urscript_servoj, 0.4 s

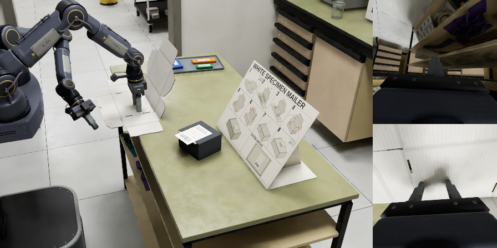R joints -24 66 -21 75 0 46 13, 559 -72 835, 0 0 -100, -3 100 0, 56. L joints 47 93 30 120 -7 -36 -102, 375 15 711, 45 -60 -66, 80 60 0, 0. Torso joints 548. Base. Camera 286 -1653 1740, 25 81 -53, 95 -30 0
servoj([-0.4252, 1.1442, -0.3692, 1.3070, -0.0039, 0.8070, 0.2239]) # right
rq_move(126) # right
servoj([0.8193, 1.6239, 0.5230, 2.0906, -0.1218, -0.6276, -1.7842]) # left
rq_move(255) # left
set_torso([0.548])
set_base([0.000, 0.000, 0.0000])

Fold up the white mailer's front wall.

servoj([-0.4149, 1.1653, -0.3651, 1.3048, -0.0010, 0.7870, 0.2215]) # right
servoj([0.8159, 1.6172, 0.5259, 2.0861, -0.1163, -0.6187, -1.7814]) # left
rq_move(254) # left
set_torso([0.547])
set_base([0.000, 0.000, 0.0002])
